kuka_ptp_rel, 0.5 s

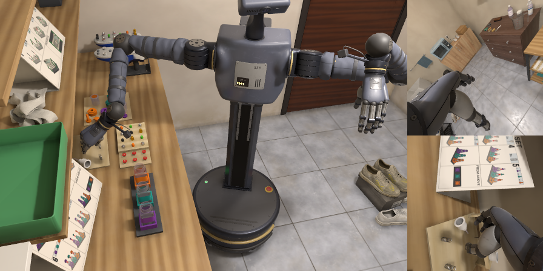R joints 91 102 -121 109 25 -58 59, 340 -646 100, -23 -43 -88, 87 -49 2, 31, tips 15 15 124, 15 78 125, 6 44 74, -10 40 66, -21 39 60. L joints 113 79 -68 118 91 -98 39, 420 354 471, 0 0 -100, -100 0 0, 96, tips 15 12 123, 21 -106 124, 4 -106 125, -13 -107 122, -28 -104 102. Torso joints 740. Base. Camera 1352 -9 1184, -73 -10 -68, -15 99 1

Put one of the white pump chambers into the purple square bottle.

R: PTP_REL {A1 -3.37, A2 -8.28, A3 -4.50, A4 -8.13, A5 -7.12, A6 3.86, A7 5.36}
R: GRIP(31.4)
L: PTP_REL {A1 0.07, A2 0.09, A3 0.07, A4 0.13, A5 0.08, A6 -0.06, A7 0.04}
